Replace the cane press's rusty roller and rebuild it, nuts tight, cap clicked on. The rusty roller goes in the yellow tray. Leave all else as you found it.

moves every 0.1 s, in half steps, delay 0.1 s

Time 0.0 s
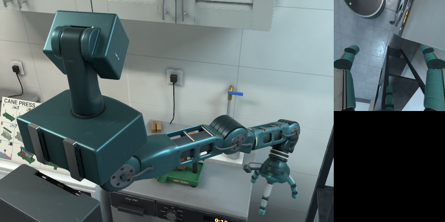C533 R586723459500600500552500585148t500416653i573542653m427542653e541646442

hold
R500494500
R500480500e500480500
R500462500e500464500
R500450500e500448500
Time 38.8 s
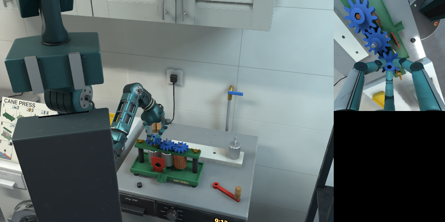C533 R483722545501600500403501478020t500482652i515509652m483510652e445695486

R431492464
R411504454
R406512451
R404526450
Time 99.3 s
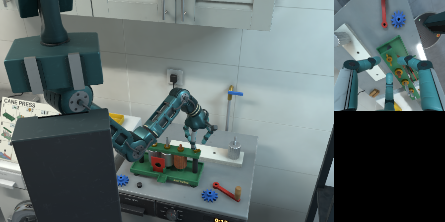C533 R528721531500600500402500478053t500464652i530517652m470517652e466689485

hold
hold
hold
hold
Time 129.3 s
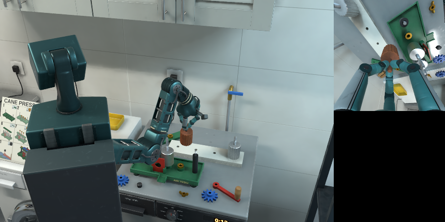C533 R519716552498598521402502478003t500491652i509505652m491505653e478713507

R499526497i467479469m535477466e504532505
R499512497i467479469m535477466e504522505
R498502499i467479469m535477466
R501496498i467479469m535477466
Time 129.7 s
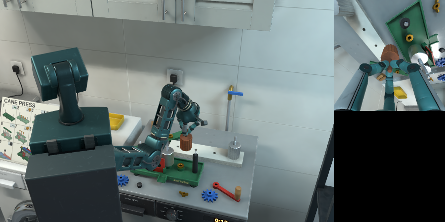C533 R519722552498598521402502478003t500491652i509505652m491505653e478720507

R498496499i467479469m535477466
R499498497i467479469m535477466
Ri467479469m535476466
R497496501i467479469m535476466
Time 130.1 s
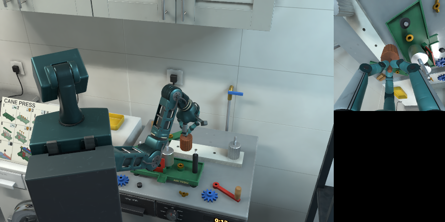C533 R519722552498598521402502478003t500491652i509505652m491505652e478720507

R484496512i467479469m535476466
R465498527504500502500i467479469m535476465
R441500545504500505500i467479469m535476465
R425502559506502506500i467479469m535476465
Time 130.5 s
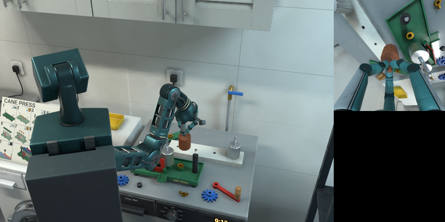C533 R516722555497598521402502479003t500491652i509505652m491505653e476720509

R414502569507502508500t499530479i467479469m535476465
R412504570509502509500t499530479i467479469m535476465
R412502570509502512500t499530479i467479469m535476465
R413502568511504513500t499530479i467479469m535476465
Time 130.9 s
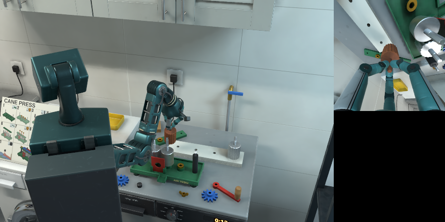C533 R500723568493596526402498480003t500491652i509505652m491505653e467720515

R414502569513504514500t499530479i467479469m535476465
R414502569514504512500t499530479i467479469m535476465
R412502570513504514500t499530479i467479469m535476465
R413502568513504514500t499530479i467479469m535476465
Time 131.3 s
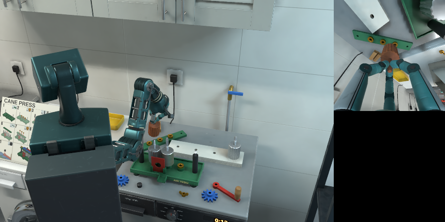C533 R482725583485593533402491482003t500491652i509505652m491505653e458719520

R413504568513504514500t499530479i467479469m535476465
R413502568513504514500t499530479i467479470m535476465
R413502568513502514500t499530479i467479469m535476465
R412502570513502514500t499530479i467479470m535476465
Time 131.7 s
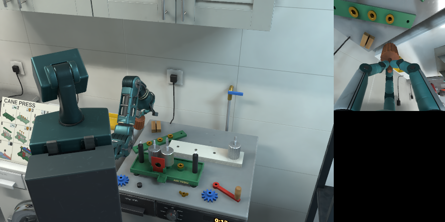C533 R463726598477588541403483484003t500491652i509505651m491505653e448717524

R412502570513504514500t499530479i467479470m535476465
R413502568513504514500t499530479i467479470m535476465
R414502569514504512500t499530479i467479470m535476465
R414502569512504511500t499530479i467479470m535476465
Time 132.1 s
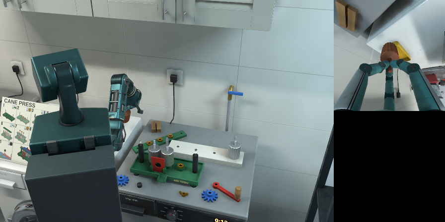C533 R443728615469582549405474484003t500491652i509505652m491505653e437712529

R414500569512502511500t499530479i467479470m535476465
R413500567510502510500t499530479i467479470m535476465
R420500563510502510500t499530479i467479470m535476464
R431498556510502508500t499530479i467479470m535476464
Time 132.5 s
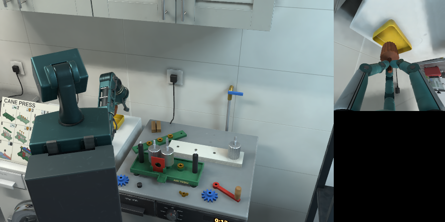C533 R427729627465577554406469484003t500491652i509505652m491505653e431705532

R451496539t499530479i467479470m535476464
R472494526504502502500t499530479i467479470m535476464
R492494511t499530479i467479470m535476464
Rt499530479i467479470m535476464
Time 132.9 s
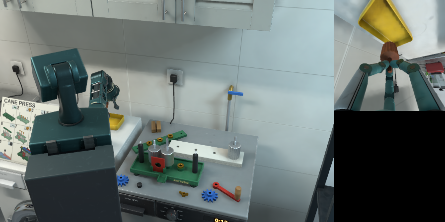C533 R415730637463574556407466484003t500491652i509505652m491505653e425691536

Rt499530479i467479470m535476464
Rt499530479i467479470m535475464
R501496498504500502500t499530479i467479470m535475464
Rt499529479i468479470m535475464
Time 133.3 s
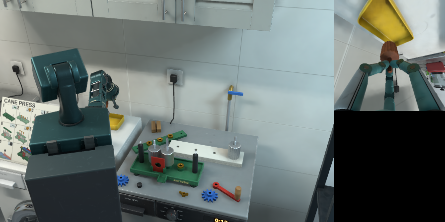C533 R416729637463574557407466484003t500491652i509505652m491505653e425692536

Rt499529479i468479470m535475464
R498494499t499530479i468479470m535475464
R498494499t499529479i468479470m535475464
Rt499529479i468479470m535475464
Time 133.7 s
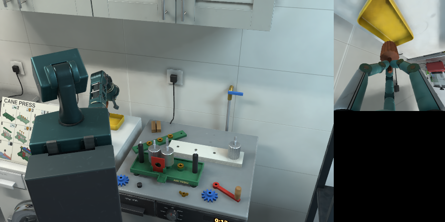C533 R415730637463573557407466484003t500491652i509505651m491505653e425693536

Rt499529479i468479470m535475463
Ri468479471m535475464
R503494499i468479471m535475464
Ri468479471m535475464
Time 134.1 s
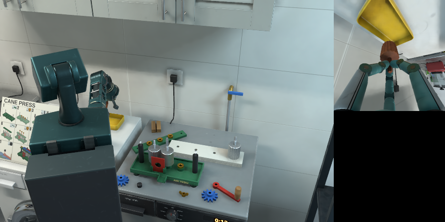C533 R415729637463573557407466484003t500491652i509505651m491505653e425693536

R503494499t499529480i468479471m535475464
Rt499529480i468479471m535475464
Rt499529480i468479471m535475464
Rt499529479i468479470m535475463
R504506497t499529479i468479470m535475463
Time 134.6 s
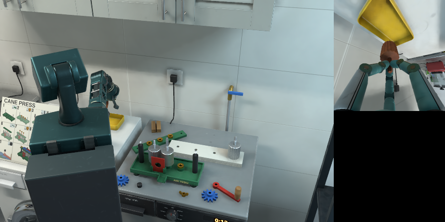C533 R416729637463573557407466484003t500491652i509505651m491505653e425692536

R511524497t499529480i468479471m535475464
R513536498t499529480i468479471m535475464
R510536499t499529479i468479471m535475463
R503532499t499529479i468479471m535475463
